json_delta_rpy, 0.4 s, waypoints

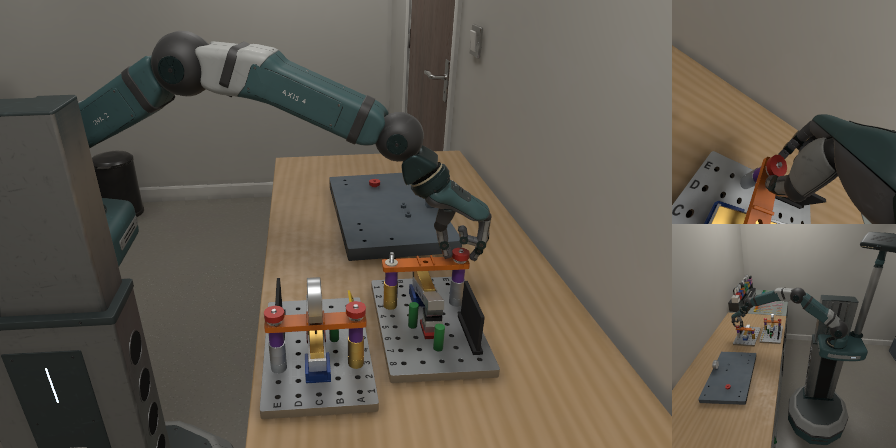R -109 -722 126, 0 0 -100, -25 -97 0, 17, tips 14 25 124, 15 68 125, 7 45 70. Base. Camera -880 -467 596, 88 -5 -46, -6 -100 -2

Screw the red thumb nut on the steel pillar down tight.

{"arm": {"position": {"x": -1.1, "y": -0.1, "z": 0.7}, "rotation": {"roll": 0.1, "pitch": -0.3, "yaw": 0.0}, "grip": 0.11, "thumb": {"thumb_x": -16.5, "thumb_y": 4.8, "thumb_z": 0.1}, "index": {"index_x": 16.8, "index_y": -5.8, "index_z": 0.0}, "middle": {"middle_x": 0.0, "middle_y": 0.0, "middle_z": -0.8}}, "base": {"forward": 0.1, "left": 0.0, "turn_left": 0.0}}
